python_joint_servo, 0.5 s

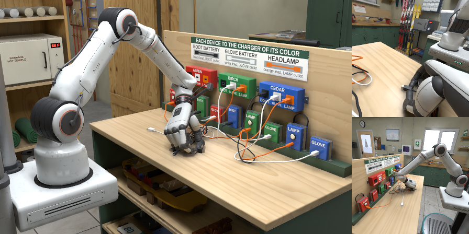R joints -15 40 93 -58 104 160, 549 -18 -3, 16 -41 -90, -93 -38 1, 0, tips 26 49 153, 26 78 156, 9 62 96, -14 58 85, -30 58 77. Torso joints 517. Base. Camera -312 -1111 570, 55 78 -30, 81 -58 -2
arm.servo_j([-0.269, 0.700, 1.621, -1.004, 1.809, 2.798])
arm.gripper.move(0.000)
arm.move_thumb(0.026, 0.049, 0.153)
arm.move_index(0.026, 0.078, 0.156)
arm.move_middle(0.009, 0.062, 0.096)
arm.move_ring(-0.014, 0.058, 0.085)
arm.move_little(-0.030, 0.058, 0.077)
torso.move(0.517)
base.move(0.000, 0.000, 0.000)

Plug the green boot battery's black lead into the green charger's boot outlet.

arm.servo_j([-0.263, 0.602, 1.674, -0.987, 1.786, 2.762])
arm.move_thumb(0.028, 0.073, 0.142)
arm.move_index(0.031, 0.056, 0.143)
arm.move_middle(0.009, 0.063, 0.091)
arm.move_ring(-0.015, 0.060, 0.081)
arm.move_little(-0.030, 0.059, 0.074)
